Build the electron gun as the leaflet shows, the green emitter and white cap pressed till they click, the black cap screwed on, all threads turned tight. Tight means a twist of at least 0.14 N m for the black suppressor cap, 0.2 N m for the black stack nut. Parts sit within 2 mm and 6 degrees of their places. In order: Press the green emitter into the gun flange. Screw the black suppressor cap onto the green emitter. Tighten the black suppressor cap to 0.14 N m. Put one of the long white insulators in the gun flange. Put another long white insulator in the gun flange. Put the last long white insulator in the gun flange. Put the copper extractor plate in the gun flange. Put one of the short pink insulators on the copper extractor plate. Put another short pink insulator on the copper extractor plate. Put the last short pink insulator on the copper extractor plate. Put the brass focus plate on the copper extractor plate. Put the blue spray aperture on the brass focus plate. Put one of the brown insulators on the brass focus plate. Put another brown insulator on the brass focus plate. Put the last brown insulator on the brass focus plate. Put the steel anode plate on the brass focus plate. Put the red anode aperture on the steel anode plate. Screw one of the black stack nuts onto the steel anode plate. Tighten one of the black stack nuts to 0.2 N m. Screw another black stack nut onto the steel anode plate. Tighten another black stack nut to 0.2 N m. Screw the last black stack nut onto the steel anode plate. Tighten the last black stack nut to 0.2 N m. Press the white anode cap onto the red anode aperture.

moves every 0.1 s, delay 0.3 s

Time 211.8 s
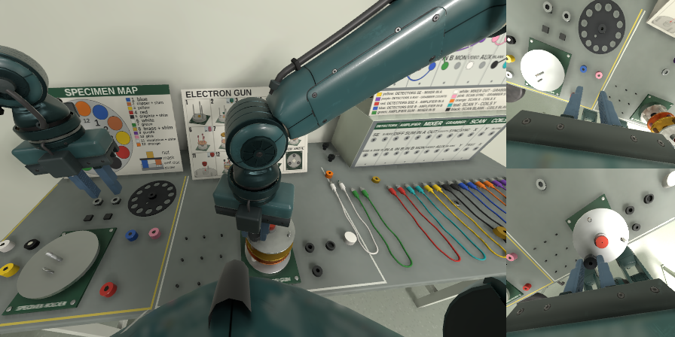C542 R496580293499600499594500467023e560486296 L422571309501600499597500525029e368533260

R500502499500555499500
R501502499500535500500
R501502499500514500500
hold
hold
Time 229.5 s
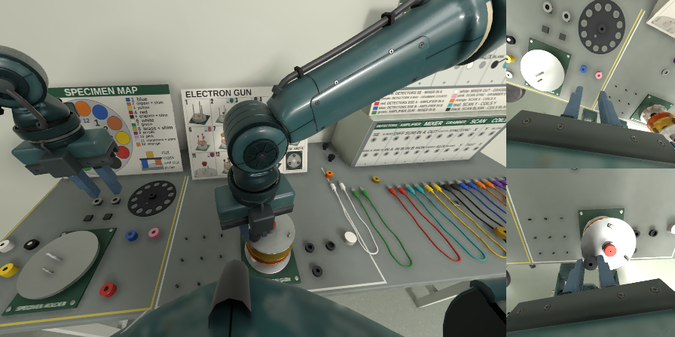C542 R497581293500600500597500523024e564495303 L422571309501600499597500525029e368533260

R499500499500513501500
R499500499500523501500
R499500499500518500500
hold
hold
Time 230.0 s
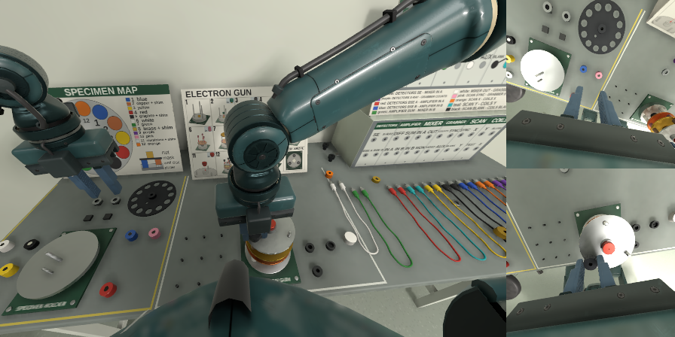C542 R497581293499600500600501509024e564494302 L422571309501600499597500525029e368533260

R499500500500501500510
R499500500500501500507
hold
hold
R500499500
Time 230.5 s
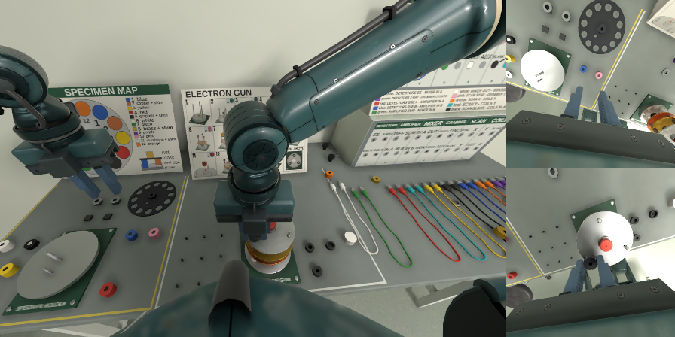C542 R496581293500600500600500499029e563492301 L422571309501600499597500525029e368533260

R500492500e503495496
R502485502500501500503e508493493
R510484509501504500500e517494492
R519486519502507500500e525497491
R529492529504510500500
R536499536505512500503
